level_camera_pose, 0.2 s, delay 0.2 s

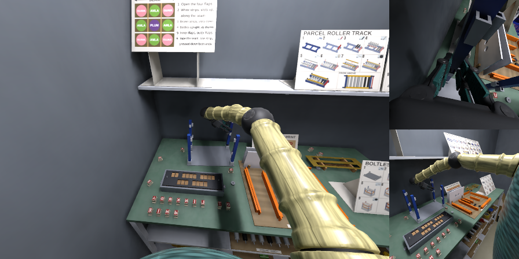R 263 596 841, 79 62 -1, -2 0 -100, 19. Base. Camera 806, 0 58 81, 100 0 0
R566649460579562499498500400019 B500500500

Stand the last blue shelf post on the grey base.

R566652460579561499498500400008
